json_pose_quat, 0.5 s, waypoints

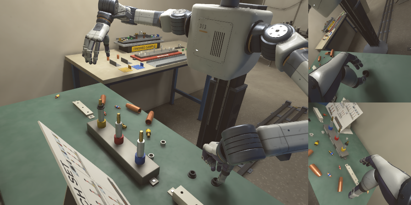R 465 -302 231, 0 0 -100, 86 50 0, 96, tips 15 -12 123, 21 106 124, 4 106 125, -13 107 122, -28 104 102. L 426 306 41, 0 -1 -100, 71 71 0, 31, tips 15 -24 125, 24 -70 125, 6 -69 125, -10 -40 66, -21 -39 59. Base. Camera 879 488 502, -60 -64 -48, -75 66 7
{"right": {"position": [0.465, -0.302, 0.231], "rotation": [0.001, -0.498, -0.867, 0.000], "gripper": 0.096, "thumb": [0.015, -0.012, 0.123], "index": [0.021, 0.106, 0.124], "middle": [0.004, 0.106, 0.125], "ring": [-0.013, 0.107, 0.122], "little": [-0.028, 0.104, 0.102]}, "left": {"position": [0.426, 0.306, 0.041], "rotation": [0.003, 0.382, 0.924, -0.002], "gripper": 0.031, "thumb": [0.015, -0.024, 0.125], "index": [0.024, -0.070, 0.125], "middle": [0.006, -0.069, 0.125], "ring": [-0.010, -0.040, 0.066], "little": [-0.021, -0.039, 0.059]}, "base": [0.000, 0.000, 0.000]}

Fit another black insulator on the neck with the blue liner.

{"left": {"position": [0.426, 0.308, 0.017], "rotation": [-0.002, 0.382, 0.924, 0.000], "gripper": 0.030, "thumb": [0.015, -0.024, 0.124], "middle": [0.006, -0.070, 0.125], "ring": [-0.010, -0.040, 0.065], "little": [-0.021, -0.039, 0.060]}}
